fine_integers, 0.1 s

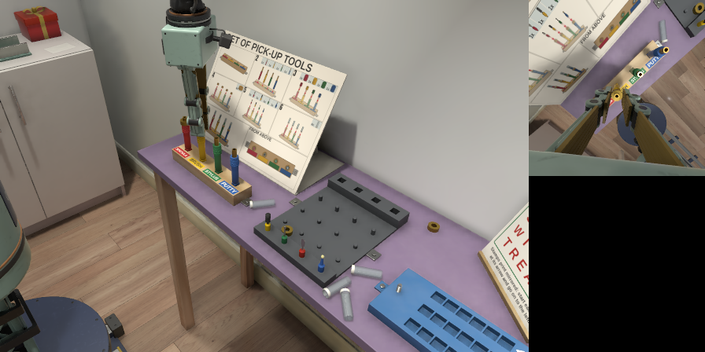R 559 -197 132, 0 0 -100, -79 -61 0, 24. Camera 74 -961 637, 54 59 -59, 74 -67 1
55858,-19734,13223,28144,-13890,64,2353

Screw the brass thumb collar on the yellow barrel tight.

55927,-19657,13123,25136,-18781,54,0
